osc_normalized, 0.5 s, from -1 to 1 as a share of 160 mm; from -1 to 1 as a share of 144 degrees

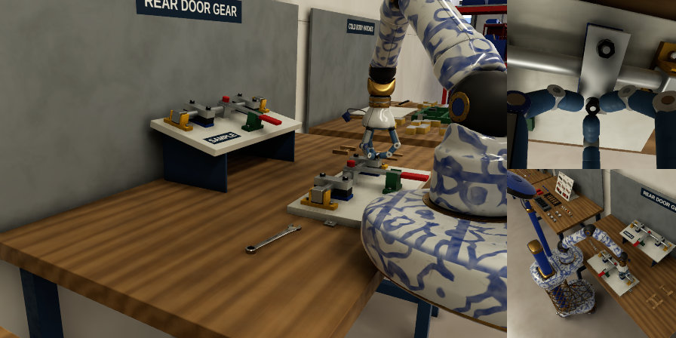R 364 -440 71, 0 -1 -100, -33 -94 0, 18, tips 0 -17 133, 15 9 132, -15 8 132. Base. Camera -4 796 376, 52 -81 -26, -84 -54 0

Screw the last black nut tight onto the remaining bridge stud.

[-0.004, -0.004, 0.003, -0.002, 0.000, 0.409, 0.74, 0.000, 0.000, 0.000, 0.000, 0.000, 0.000, 0.000, 0.000, 0.000, 0.000, 0.000, 0.000]
